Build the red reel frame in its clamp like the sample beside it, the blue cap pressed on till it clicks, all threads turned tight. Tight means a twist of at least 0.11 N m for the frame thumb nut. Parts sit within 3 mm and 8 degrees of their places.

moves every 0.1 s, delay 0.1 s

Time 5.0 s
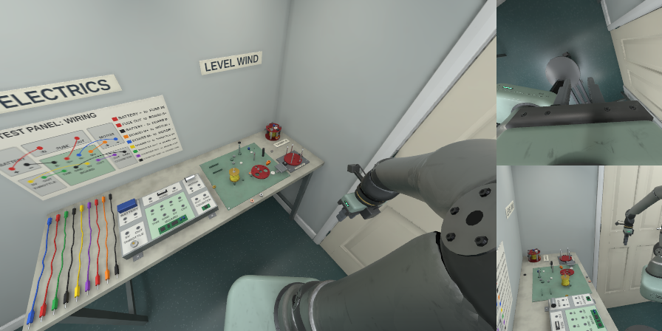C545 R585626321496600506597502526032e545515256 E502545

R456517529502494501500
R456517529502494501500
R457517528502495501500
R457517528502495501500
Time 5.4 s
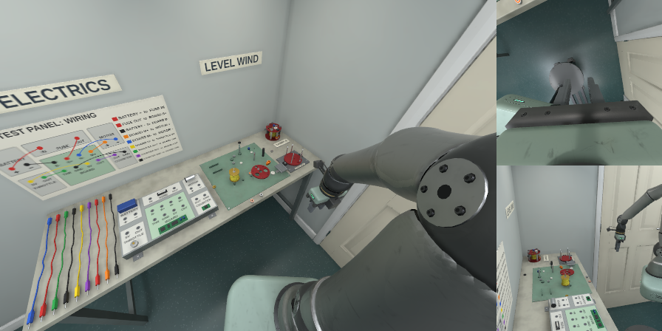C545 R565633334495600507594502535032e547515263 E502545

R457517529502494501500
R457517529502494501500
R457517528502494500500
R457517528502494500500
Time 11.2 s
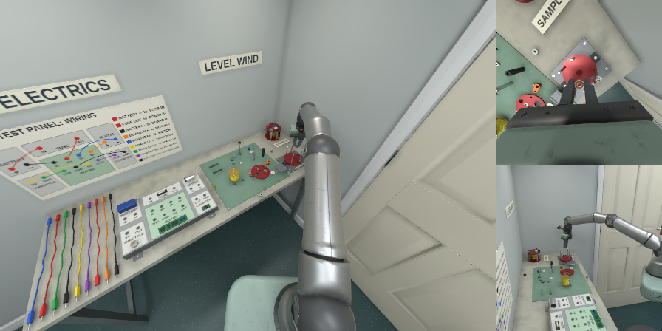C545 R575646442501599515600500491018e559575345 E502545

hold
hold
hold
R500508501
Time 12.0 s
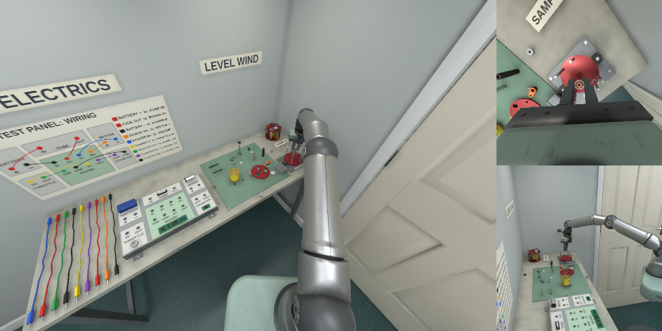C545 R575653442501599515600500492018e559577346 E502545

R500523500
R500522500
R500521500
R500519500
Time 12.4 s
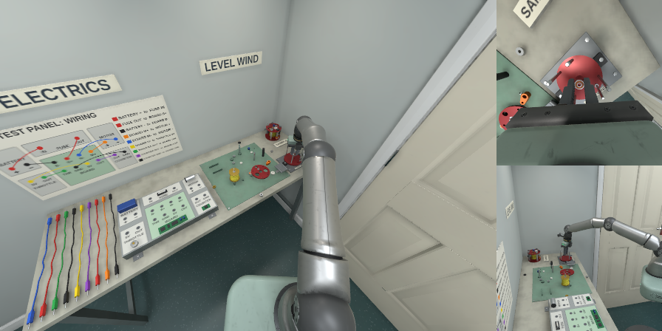C545 R575664442501599515600500492018e560581347 E502545

R500515500
R500512500
R500508500
R500504500
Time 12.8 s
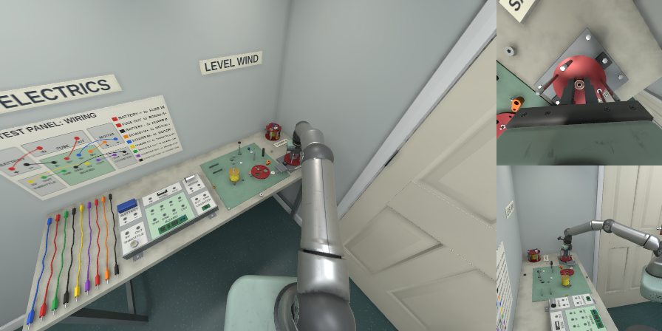C545 R575670442501599515600500492018e560585348 E502545

hold
hold
R500501500500500500510
R500501500500500500507
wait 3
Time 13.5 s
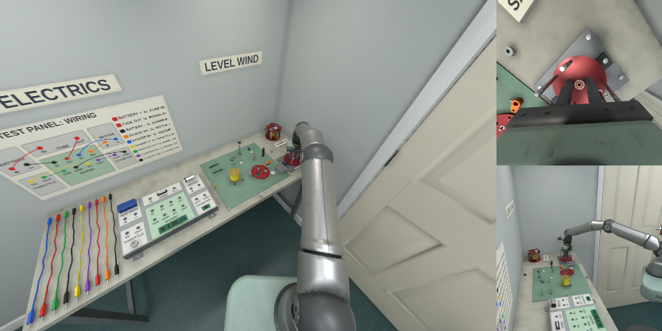C545 R575670442501599515600500492028e560585348 E502545

hold
hold
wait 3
R500492500
R500481500
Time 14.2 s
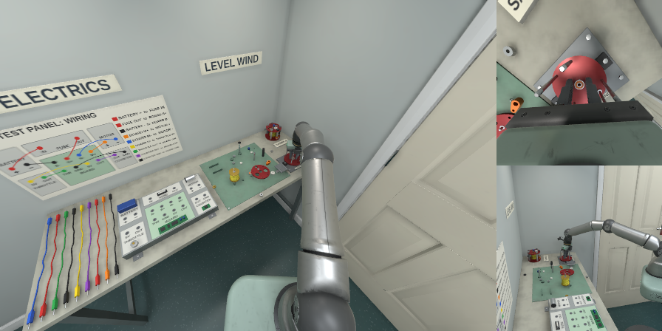C545 R575669442501599515600500492025e560584348 E502545

R498468500
R496461499500501500500
R489455499500503500500
R480454498499504500503
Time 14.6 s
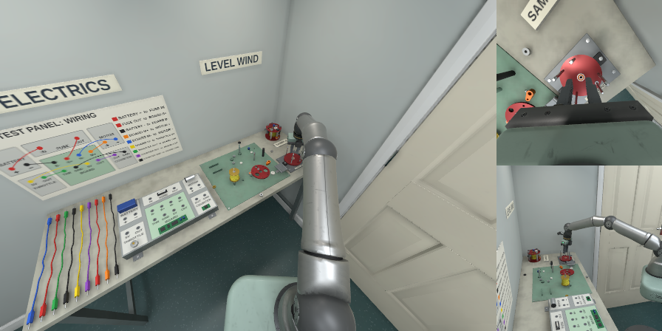C545 R572653442502599515599500489025e558576346 E502545

R470459497498505501500
R463465496498507501500
R458472496498508501500
R454478496498508501500
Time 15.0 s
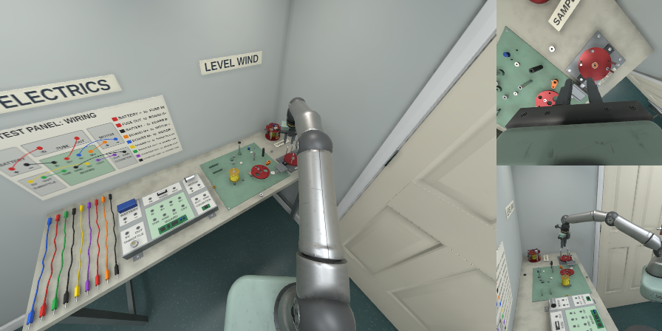C545 R557637440502599513598501480028e549568343 E502545

R452485495498509501500
R450490495499510501500
R448496495498510501500
R448502495498509500500
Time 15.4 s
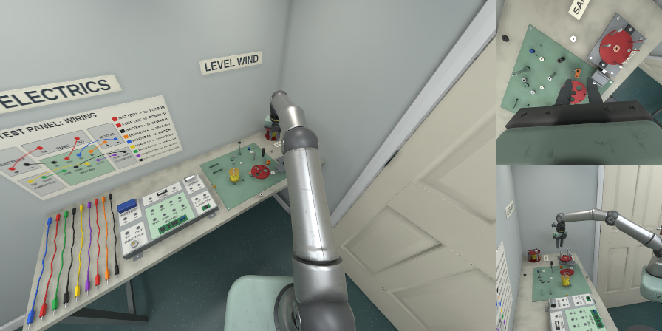C545 R535632438502599510594502466028e538567342 E502545

R449508495498509500500
R450512494498509501500
R453518495498509501500
R455525496499508500500
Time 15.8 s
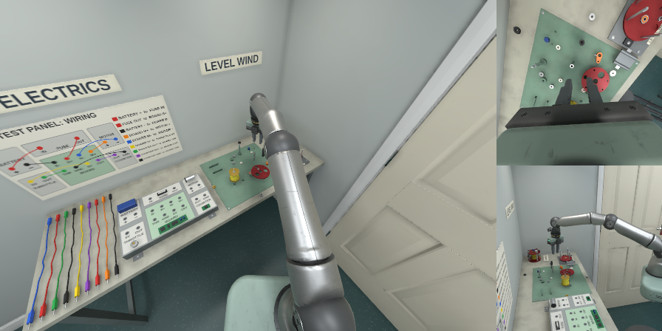C545 R513637435503600506588501453028e526571343 E502545

R459531497499507500500
R465537496499507501500
R474541497499505501500
R481542498499503500500
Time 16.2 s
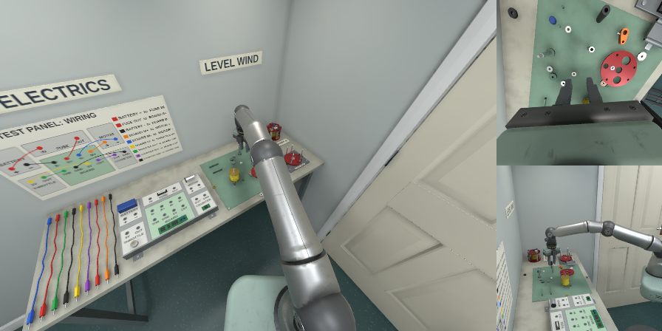C545 R498653434503600505583500444028e518581344 E502545

R489539499500502500500
R495532500
R499522500
R499515500
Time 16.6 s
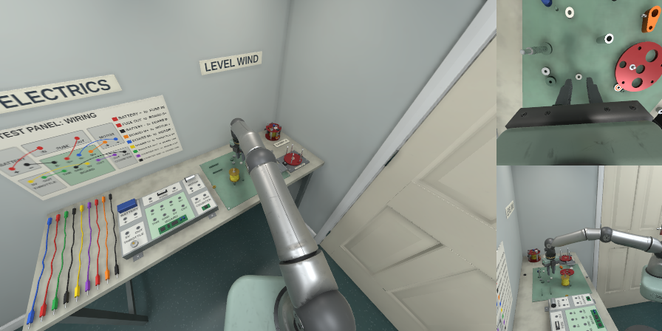C545 R494667433503600504582500443028e516588346 E502545

R500507500
hold
hold
hold
R500505500
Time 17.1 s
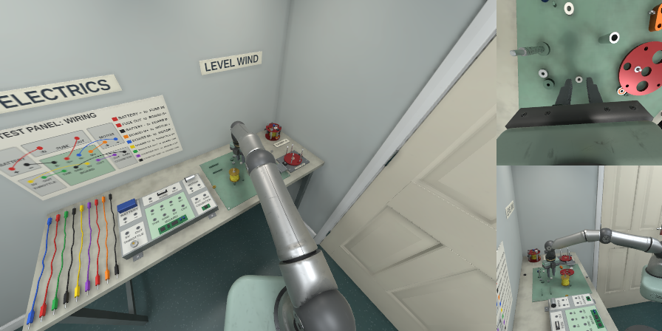C545 R494669433503600505582500443028e516589346 E502545

R499511500
R499512500
R500508500
R500504500
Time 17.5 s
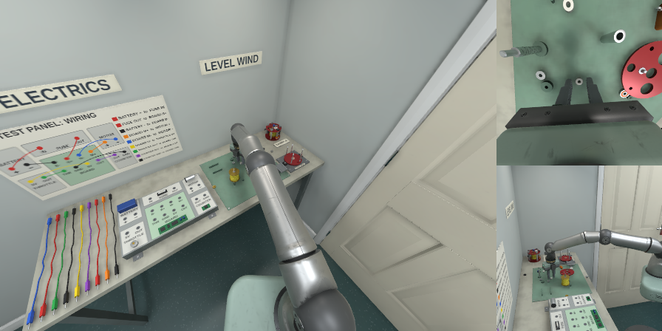C545 R494673433503600505582500443028e516591346 E502545

hold
hold
R500500500500500500472
hold
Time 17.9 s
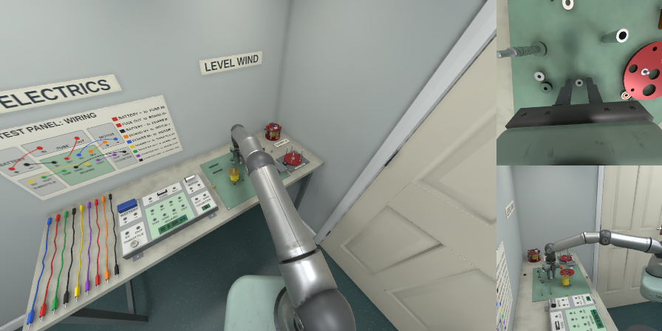C545 R494673433503600505582500443020e516592346 E502545

hold
hold
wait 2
R500491500
R502480500
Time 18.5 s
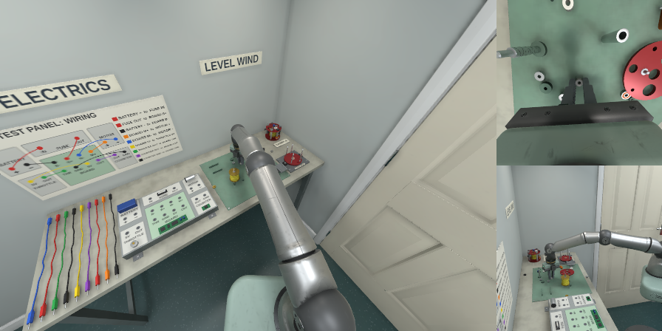C545 R494673433503600504582500443014e516592346 E502545

R509468500500501500500
R518462500499503500500
R531463499499504500500
R541470498500505500500
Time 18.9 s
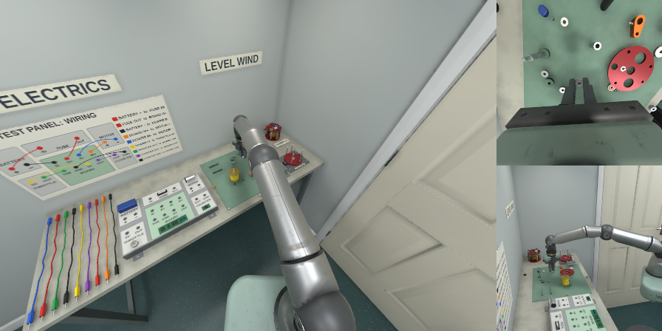C545 R500659434503600504580500441014e518584345 E502545

R548477499500505500500
R550483499500506500500
R552487499500506500500
R553489498500506500500
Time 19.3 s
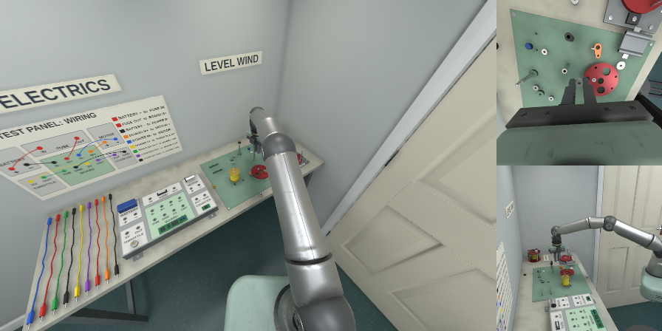C545 R524649433503600504574500433014e530570343 E502545

R553493499500506500500
R553495499500506499500
R553496499500506499500
R553498499500506500500
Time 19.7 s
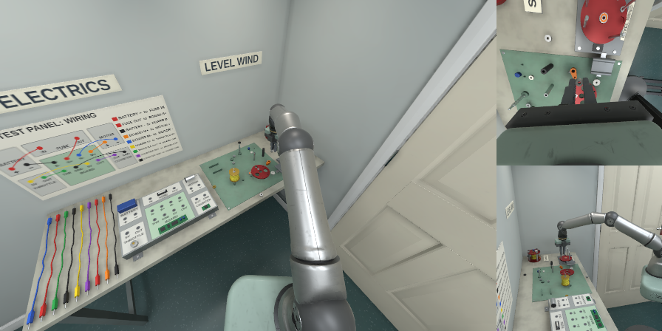C545 R547646433504600504568500427014e541567342 E502545

R553501499500507500500
R553504498500507500500
R552507499500506500500
R548512499500505500500
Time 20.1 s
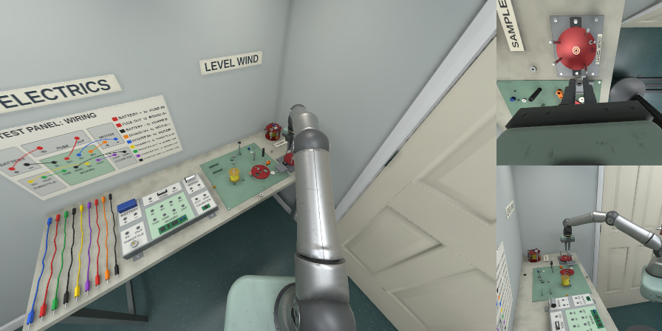C545 R568647432504600503561500421014e549568343 E502545

R533522499500504500500
R517529500
R506532500
R502530500
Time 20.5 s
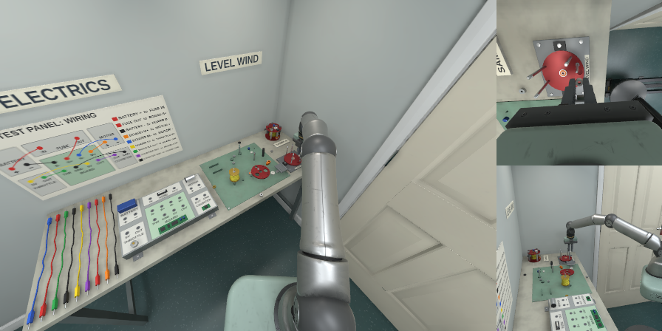C545 R580659432504600503557500418014e557576346 E502545

R500523500
R499515500
R500507500
R500502500
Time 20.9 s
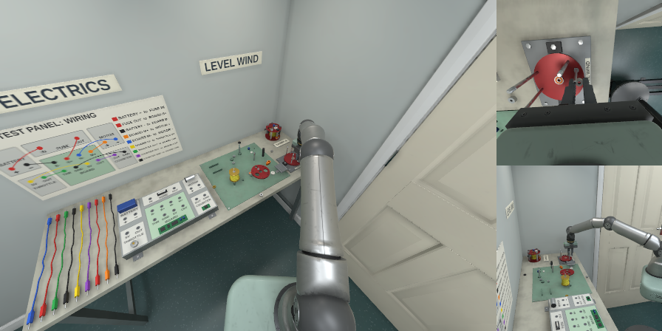C545 R580667432504600503557500418014e557579347 E502545

hold
hold
R500504500
R500509501
R499510501
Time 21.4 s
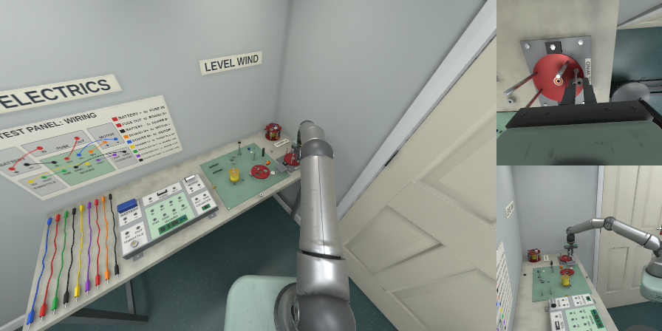C545 R580668432504600503557500418014e557579347 E502545

R500507500
R500503500
R500502500
hold
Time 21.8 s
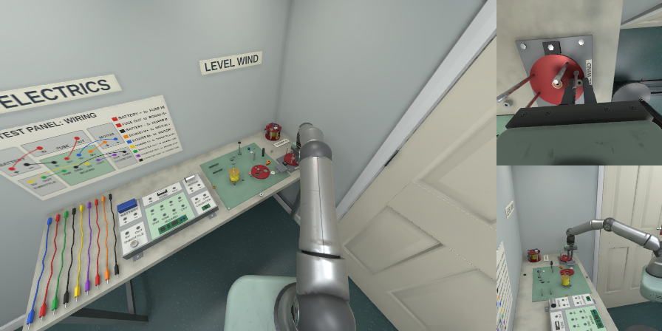C545 R580670432504600503557500418014e557581348 E502545

hold
R500500500500500500510
R500500500500500500506
hold
hold
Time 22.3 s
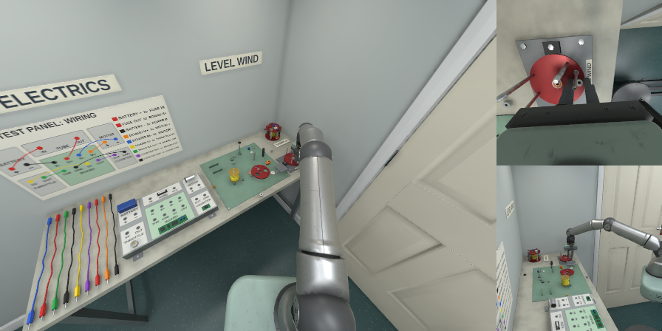C545 R580670432504600503557500418020e557581348 E502545

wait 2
R500491500
R500481500
R500471500
R499465500
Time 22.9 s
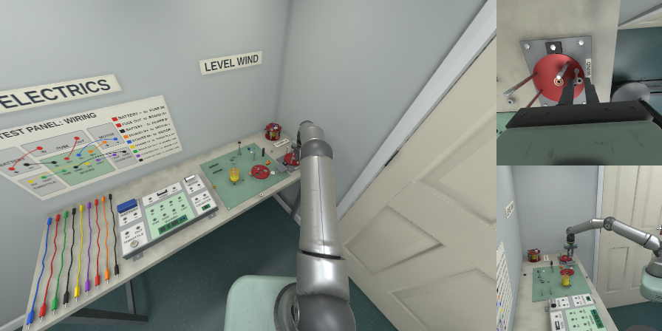C545 R580665432504600503557500418020e557578346 E502545

R495461500
R487463500499498500500
R471473501498494501500
R456484501498492502510
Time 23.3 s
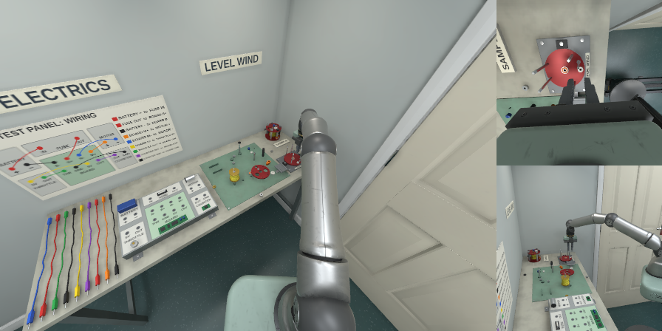C545 R578650432504600503558500419020e556572344 E502545

R449494501497491503500
R448501500497491503500
R448509501497491503500
R450516500498491502500
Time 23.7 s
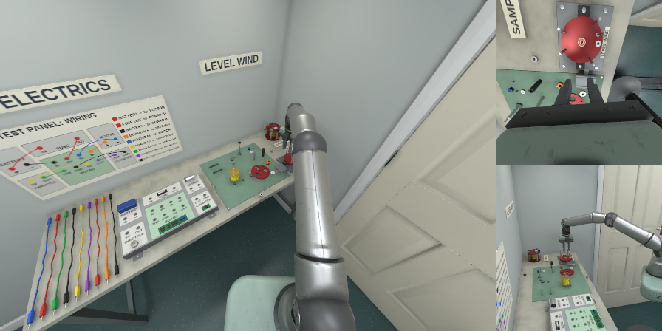C545 R554647432500600499570499428030e545572345 E502545

R457525500498492502500
R465531500498493502500
R478533501499496502500
R489530501500498501500
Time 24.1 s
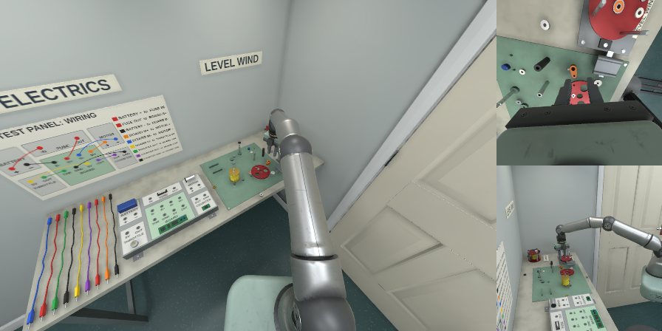C545 R538657432498600496577499436030e540577347 E502545

R496522500
R499515500
R500507500
hold
